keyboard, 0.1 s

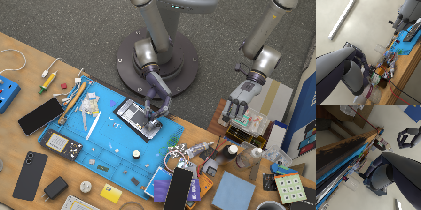R 45 1074 389, -39 6 -92, 92 10 -38, 5, tips 14 39 137, 23 61 138, 5 61 137, -12 58 134. L 321 1042 365, -14 70 -70, 65 60 47, 0, tips 16 -44 111, 23 -54 111, 5 -32 83, -11 -29 72. Camera 1154, 6 93 37, 100 -7 0

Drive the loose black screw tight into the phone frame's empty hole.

R> r2 x5 L> thumb -1 1 0 index 0 -1 0 middle 0 0 1
